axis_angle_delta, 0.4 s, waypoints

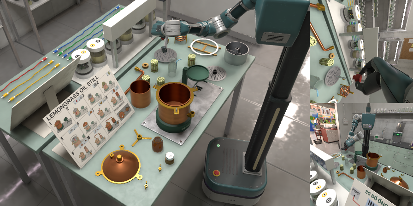R 533 -155 289, -16 -68 -71, 97 -23 1, 11, tips 16 28 124, 16 62 125, 6 45 62, -10 43 56, -22 42 51. Base. Camera 296 1224 1250, 14 -67 -73, -98 -19 -1

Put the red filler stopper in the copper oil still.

position: -7.2 6.5 0.1; rotation: 0.00 0.01 1.00 17.7; gripper: 0.0; thumb: 0.1 1.3 -0.3; index: 0.2 -1.2 -0.4; middle: 0.0 0.0 0.0; ring: 0.0 -0.1 0.0; little: 0.0 0.0 0.0
base: 0.0 0.0 0.0
